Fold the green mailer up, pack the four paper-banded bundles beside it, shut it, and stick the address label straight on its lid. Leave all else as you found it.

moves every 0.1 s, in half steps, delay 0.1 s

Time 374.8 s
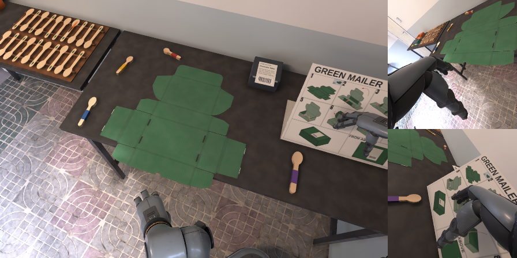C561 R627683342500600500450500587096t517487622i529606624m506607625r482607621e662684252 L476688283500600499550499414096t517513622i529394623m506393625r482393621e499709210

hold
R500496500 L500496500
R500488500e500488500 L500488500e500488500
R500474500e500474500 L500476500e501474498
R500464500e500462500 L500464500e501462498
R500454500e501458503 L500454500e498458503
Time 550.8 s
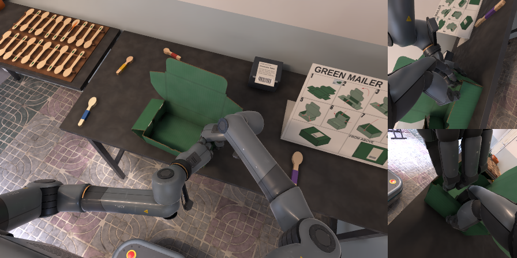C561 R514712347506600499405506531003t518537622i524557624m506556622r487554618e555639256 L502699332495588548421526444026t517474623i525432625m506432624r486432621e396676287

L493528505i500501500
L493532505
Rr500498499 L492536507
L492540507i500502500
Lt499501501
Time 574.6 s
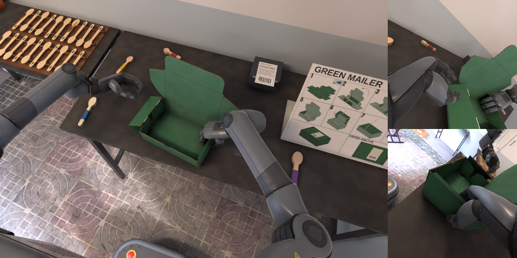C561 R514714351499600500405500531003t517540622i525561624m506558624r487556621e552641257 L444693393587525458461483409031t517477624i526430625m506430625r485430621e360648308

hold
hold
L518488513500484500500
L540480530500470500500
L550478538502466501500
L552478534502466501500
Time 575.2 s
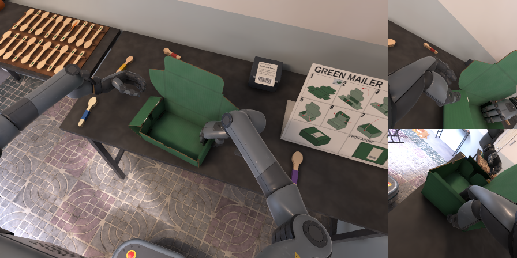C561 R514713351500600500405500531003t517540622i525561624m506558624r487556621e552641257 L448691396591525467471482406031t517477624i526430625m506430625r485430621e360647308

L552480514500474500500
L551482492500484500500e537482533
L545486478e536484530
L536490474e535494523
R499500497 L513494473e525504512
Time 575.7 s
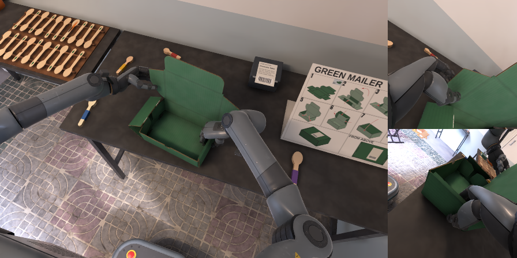C561 R514713351499600500405500531003t517540622i525561624m506558624r487556621e552641257 L462688400596525485489482402031t517477624i526430625m506430625r485430621e361641312

L492496474502502501500e517512503
Rt503528485m500487493 L481496473503504499500e513518498
R499498495 L479498472501506498500e510522494
L479498472500506500500e510524494
R502498497501500498500 L479498472
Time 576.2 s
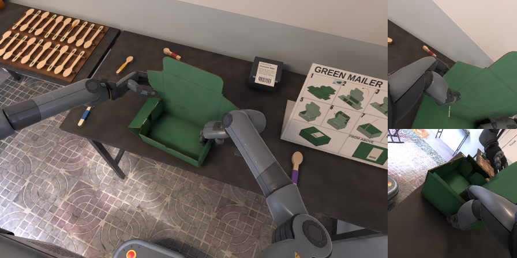C561 R514713351499600500405500531003t517540622i525561623m506558624r487556621e552641258 L461687393595525483487483402031t517477624i526430625m506430625r485429621e356640310

L479498472500504500500
L480498475500506500500r500501499
Rr500494497 L487498483
L495498493
Ri499485493r501492497 Lr500501500
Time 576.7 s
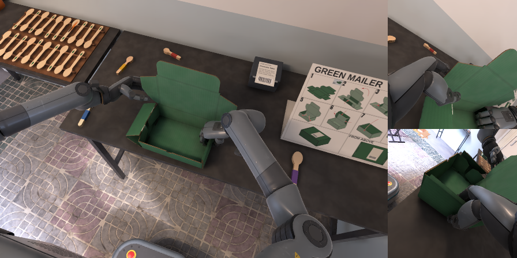C561 R514713351500600500405500530003t516539622i525559623m506558624r486558622e552641258 L456687388594525479483482403031t517477624i526430625m506430625r485429621e351641305

R503500495 L502498497
Rt505527487i499486494m500488494r500493497 L503498499502502501500
R498502496499502497500t504520492i499491496m500490495r500494498 L506504510502514501500r500502500
R495506497499504495500t503513496i500494498m500492497r500495498 L510510519500524500500
R497510498499504495500t502510497i500496499m500493497 L516516512500524500500r500501500
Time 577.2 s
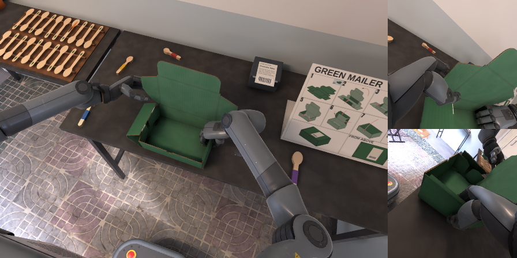C561 R514714351501600500405501530003t516539622i525559623m506558624r486557621e552641258 L457688389593526474478483404031t517477624i526430625m506430625r485430621e353643306

R497510498499504495500t502509497i500498499m500495497 L521516503501520498500r500499500
R496514495499504495500t501508498i500499500m500496498r500498499 L525520493502514501500
R495516497499502495500t501507498e469502538 L525520489502510501500
R495514497t501506498i500501500m500497499 L522516485500508500500
Rm500498500r500499500 L519510483500506500500
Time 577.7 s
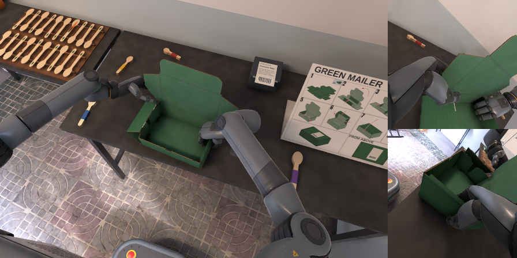C561 R513715351506600498406506533005t516536623i525559623m506557623r487556620e552640259 L463693389587525458462483409031t517477624i526430625m506430625r485430621e366650310

R499510495t501507498m500499500 L510504490
Ri500502501 L503500495
Rt501506499
hold
R499510495
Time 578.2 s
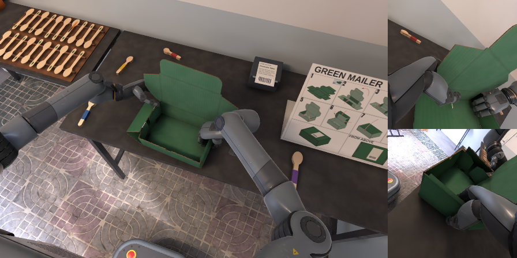C561 R513715351506600498406506533006t517535623i525559623m506557623r487556621e552640259 L466695386586525456459483411031t517477624i526430625m506430625r485430621e368651310

R499514495i500503501
R499516495m500499500
R499518495
R499516495498500499500
Lm500500499
hold
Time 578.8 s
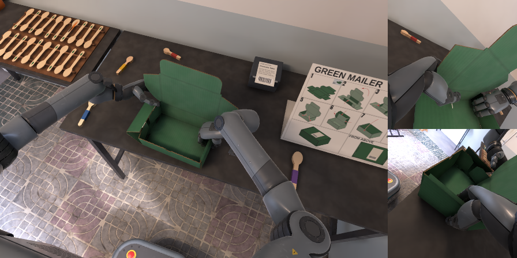C561 R513715351506600498406506533006t517535624i525558622m506556623r487555620e552640259 L466694386586525456459483410031t517477624i526430625m506430625r485429621e368651310

hold
L498498496
L496498491m500501501
L494500490
R501516494 L495500488
Rt501508497r500501500 L497500489
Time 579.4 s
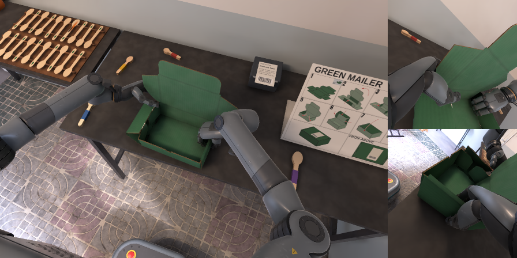C561 R513715351506600498406506533006t517535624i525558622m506556623r487555621e551640260 L465694385586525456459483410031t517477624i526430625m506429625r485429621e366651309

L497500489r500501500
L497500489m500501499
L497502489
L498502492m500502499
Lr500502500
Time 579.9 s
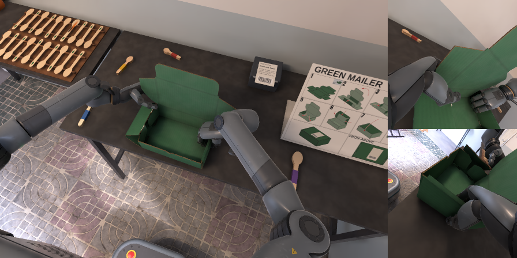C561 R512715351506600498406506533006t516535623i525558622m506557623r487557621e551640260 L464694383586525456459483410031t517477624i526430625m506429624r485429621e364651308

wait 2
R501514494t504517494i500500501m500498499r500498499
R501510494500502500500t505530487i500494498m500494498r500497499 Lr500502500
R500506496t507537480i499488495m500491496r500496498
R500504496502502501500t507536481r500495498
R499500495501502503500m500490496 Lm500501500
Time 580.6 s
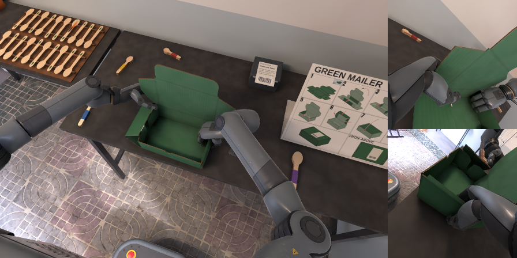C561 R513715351505600498406506533003t516537622i524557622m506557623r487557621e552640259 L464695383586525456459483410031t517477624i526430625m506431624r485430621e364651307

R499496495
R499494497502502501500
R499492497502502501500
Lm500500501
hold
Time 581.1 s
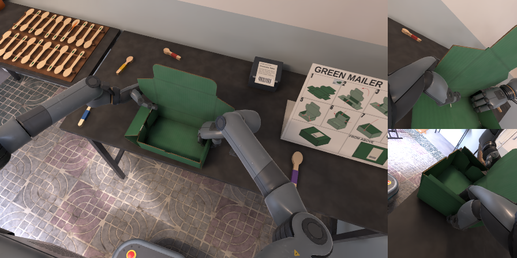C561 R512714351503600499406504533003t517538622i525558622m506558623r486558621e552640258 L464695383586525456459483410030t517477624i526430625m506431624r485430621e364651307

hold
L502496513m500499500r500500499
L497492529
R502500497 L474484533500494500500
L446478529502488501500r500499500e515482518
L427472523507490508500
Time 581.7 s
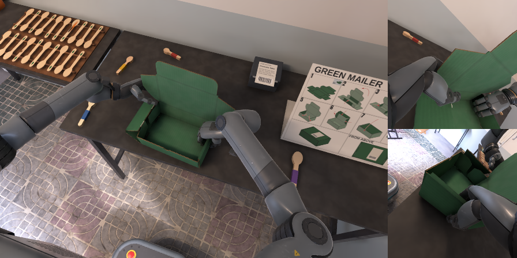C561 R512714351503600499406504534003t517539622i525559623m506558623r487557621e552640258 L463693388587525457460482410031t517477624i526430625m506430625r485430620e366650309

L423468513512494519500
L435472497518500524500m500501499r500500501
L448478482522504526500
R503500495 L467486465523508527500
L479492453524510526500
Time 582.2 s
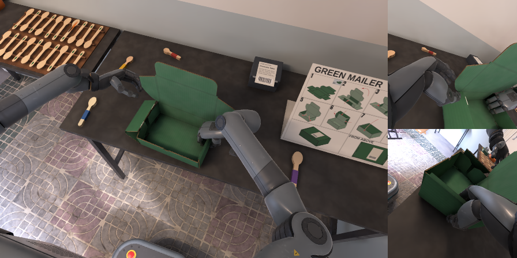C561 R512714351503600499406504533003t517539622i525559623m506558624r487557621e552640258 L445687391582544464465488407031t517477624i526429625m506430624r485430621e352639307

L482496448524510526500i500502499e485464503
L483498446524508526500
L483498446524508526500
L487500446523508525500i500503500
L502504448519506523500e505472512
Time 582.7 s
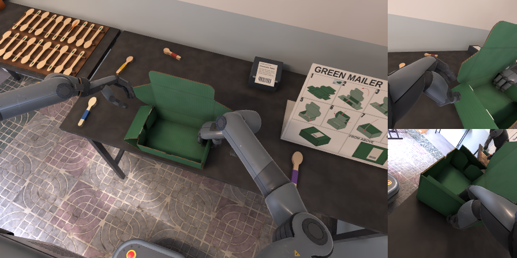C561 R513714351503600499406504533003t516538622i524557622m506558624r486559621e552640258 L439686379565570471459500409031t517477624i526429624m506430624r485430621e340624302

Rm500488494 L519506451514502515500
L530508448512500511500
Ri499492497r500491496 L534512446514498512500e511572497
L544512435518494517500e516602488
L551514423523492520500
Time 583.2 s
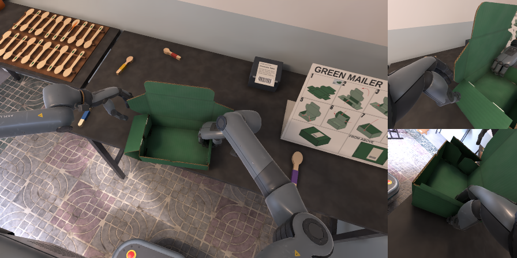C561 R513714351503600499405504532004t514536623i524554621m506558624r486562622e553640258 L442687367552583481456507410030t517477624i526431624m506430624r485430621e336623297

Rt511537480i500496498m500489495r501490496 L558514416526494522500
Rt513539480i500498499 L561516410525494524500
R500500500i501500500 L566518413522494522500i500501500
Rt517540480i500494497m500490496r500492497 L571522416520494521500t500499500
Rt520541479m500491496r500491497 L581530420515494518500e597582528
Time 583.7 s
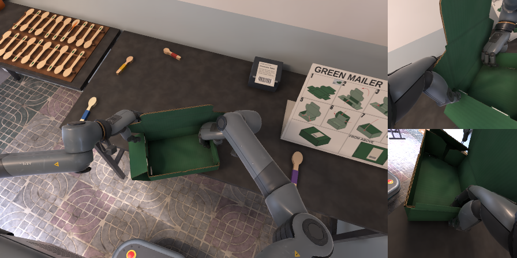C561 R513714350504600500405504531004t507533623i524550620m506557624r486568622e553640258 L455690347534594505459519411032t517477624i526427625m506430624r485430621e341647291

Rt515540481m500490496r501491497 L592538421511496518500i499506499
Ri500499500r501491497 L599544421508498518500i499509499
Rr501491497 L607554419505500519500t500497499i499507499r500504500
R502504497501500498500r501491497 L501504505499500502500t500493499i499511499m500501500 B500500500
Lt500492499
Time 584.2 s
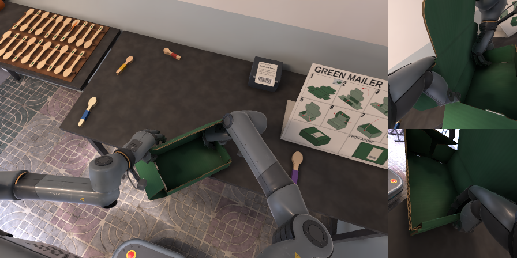C561 R516715349502600499404503527000t498535620i523545618m506556624r485573622e552640258 L468692334524595521465529411035t517476623i527420625m506430624r485431621e357662291

Rt520536484m500490495 Li499509499
Rr501492498 Lm500501500
L503508495
Rr501492498 L501508498496502502500t500499500i500505499
L489506503489504491500t500500499i500502500
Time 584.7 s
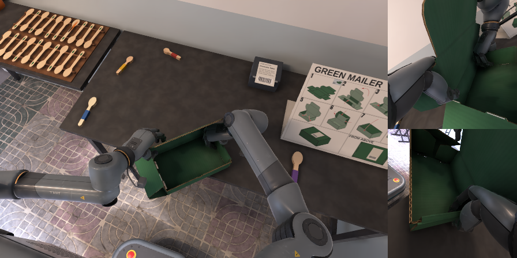C561 R518715349503600500403503524000t500536620i523545618m506558624r485574622e552640258 L468692336525594522465530411026t517470623i526423625m506432624r486434621e356662291

L476502509481508480500t500501500i500499500m500499500r500499500
L468502512477512475500t500502500i500499500m500498500r500498500
Rt518535484m500488494r501492498 L466502515478512471500t500503501i500499500m500497500r500497500
R504510500499508497500 L463504525480508467500t500503500i500499500m500496500r500497500e459464490
L460506533482502464500t500508501i500497500m500494500r499493500e469470489
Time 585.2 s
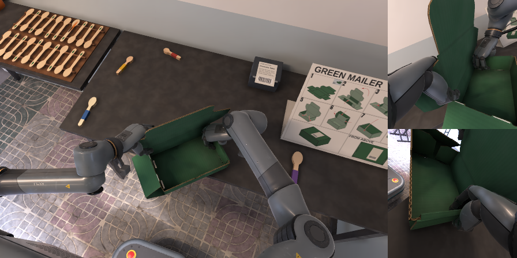C561 R517714349503600501403503525000t501537620i524546618m506558624r485575621e553640258 L464690338542591505464522409030t518472623i527420625m506430624r486432621e345655288

Rt517533485i500499499r501492498 L462504538483498465500t499511500i500498499m500495500r499492500
L464502539485496466500t499512500i500500499m500496500
L470500540487496470500t499506500
Rt515533485i500496498r501495499 L478502543487498474500t500501500i500503500
L485504547490500478500i500504500
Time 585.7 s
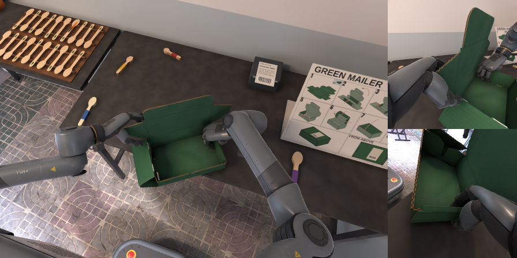C561 R517715350504600500404504527000t502538621i524548619m506559624r485573621e553640258 L455689348567574493471518406047t517484623i527419624m506423624r485423621e337650281

L488504549493500480500
Rt514532485i500494497m500486494 L490504545492498482500
L491502543490498481500
L496502544492500482500
Rt512532485 L497504545495502485500
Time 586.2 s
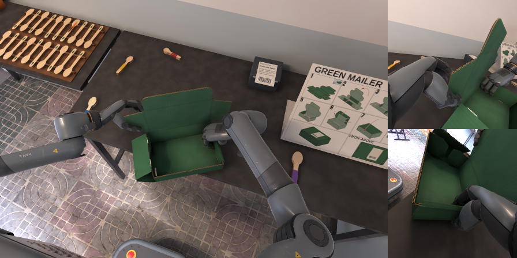C561 R517715350504600500404504527000t503538621i524549619m506559624r485571621e553640258 L453689361580559487474514404044t517484623i526423624m506423624r485423621e338648285

L500504544496504486500t500500501
Ri499491496r500499500 L503504543496504486500
Rt511531485i499491496m500488494r500496500 L505506544495502488500t500498500
L505506544497502489500
L506504538498502492500
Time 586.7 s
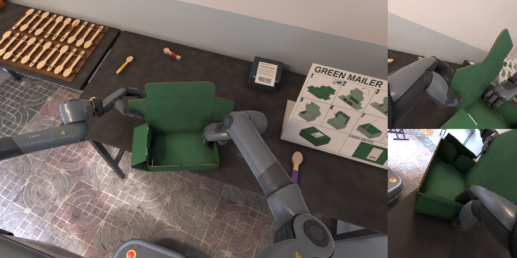C561 R517715350504600500404504528000t503538621i524552620m506559624r486568620e553640258 L453689375587546482473513405047t517486624i526423624m506423624r485423621e343643297

Ri499489495m500488495r500496499 L509502533498502492500t499496500
L511502529498502492500
Rt509531485m500489495 L511502529499500495500
Ri499487494r500498500 L509504528498500496500t499496499
L509504524499500495500
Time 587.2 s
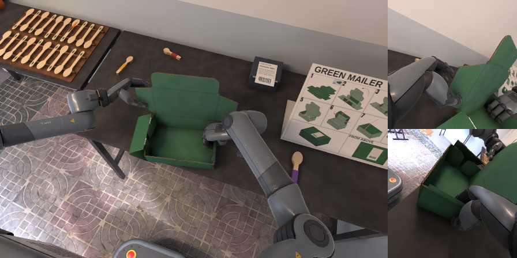C561 R517715350504600500404504528002t504538621i524554621m506558624r486563619e553640258 L456689386590539480472514405046t517485624i526423624m506423624r485423621e353639307

L505502515t499496499
Rt507531485m500490495r500498500 L503504502498500499500
Lt500495500
Rt506531485i499484492r500498500
R500504496t505528487i499489495m500491496 L500502493498498499500t500498500i500502500m500502500r500503500
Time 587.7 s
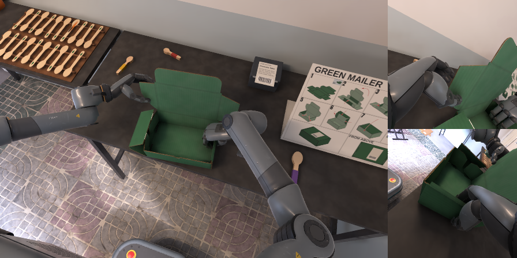C561 R517715350504600500404504529002t504538621i524555621m506558624r486561620e553640258 L457689390590537479472514405045t516484623i526423624m506423624r485423621e355639309

R500502500499492497500t503521491i500493497m500493497r500499500 L501504487488494497500t500499500i500504500m500504500r500506500
R501498505499488497500t505515495i500496499m500495498 L503504479476490498500t501500500i500504500m500504500
R499496509499486497500t506512497i500497500m500496499r500501501 L506504473471490497500t501500500i500504500m500504500r500504500
R498496508501488498500t507510498i500498500m500497499 L509506473471490497500t500499500i500499500m500499500r500503500
R499500502501492498500t506509498i500499500m500499500r500500501 L517512475476498498500t500494499i500501500m500500501r500501500
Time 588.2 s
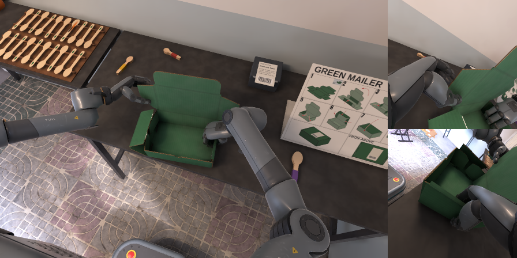C561 R517715351505600499403505523004t505537621i524556621m506558624r486561620e551640261 L458689387592533479478500403040t517484624i526427624m506427624r485429621e353639308

R501506498499496497500t506508499i500498500r500499500 L524520479480504495500t500490499i500503500m500501500
R502512497t505507499m500499500 L527520481484508495500
R500516496t505507499i500498500r500498499 L526522478488508497500t500502501m500503500
R501516494499500497500r500499500 L525518477492506498500t500500501i500499500m500501500r500503500
Rt504507498i500499500m500501501 L520516477496504500500t500494499i500503499m500503499r500500499
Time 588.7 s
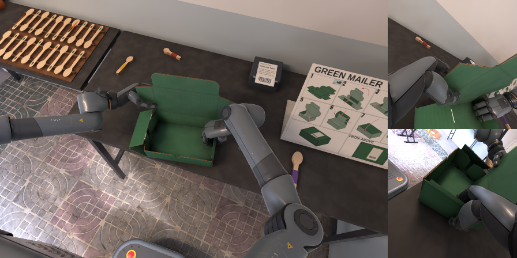C561 R517715352506600499402506519005t509536623i524557622m506558624r486560621e549640263 L463693382592526471475484405030t517476623i526430624m506429624r485430621e356637311

Rt504507498 L513510482i500504499m500503499r500499500
Ri500500499r500499500 L506506482500502500500t500501500i500500501m500500501
Rt504506499 L501504482i500498501m500499501
L500504484
Ri500499500 L501504487
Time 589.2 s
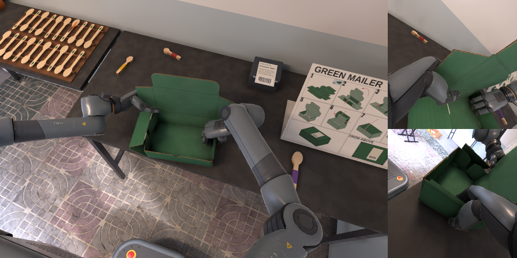C561 R517715352506600499402507519006t510536623i525558622m506558623r486559621e549640263 L466694378591525468472483406028t517475623i526431625m506430625r485430621e357638311

L501504487
L500504484
L500504484
hold
Lr500502499
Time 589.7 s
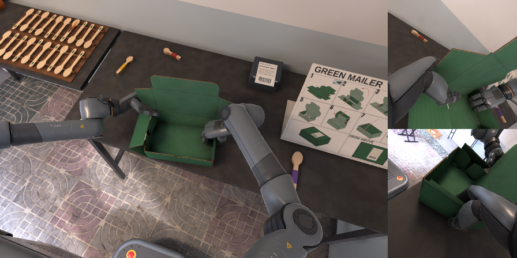C561 R517715352506600499402507519006t511535623i524557622m506558623r486559621e549640263 L465694375591525468472483406030t517477624i526430625m506430625r485428621e355639309

hold
Lr500502499
R501512494t502508498i500498500
R502508497500498500500t500513496i500493498m500499501r500499500 L502504497500498500500r500502500
R503504499500496500500t499516495i499492497m500498501r501498500 L501504498500496500500
R502502501501496498500t500516494i499491496m500497500 L500504500r500502500
R499498502501494498500r501497499 L500504500497496501500r500501500
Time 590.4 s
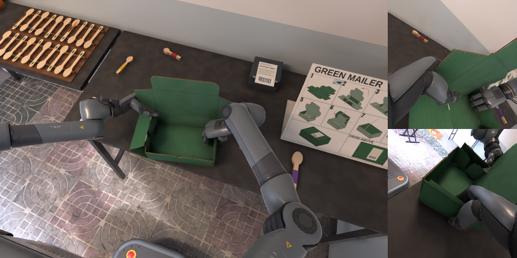C561 R518715353506600499402506517004t509536623i524556622m506558624r486559621e548640264 L465694376592526470473483405030t517477624i526430625m506430625r485430621e354639309

R498494503500494500500m500497500 L500504500r500499500
R496490502500494500500 L498502499
R497496498 L498500499501496498500
R496506495m500499501r501498500 L499502497
R495512493 L500504496498496499500
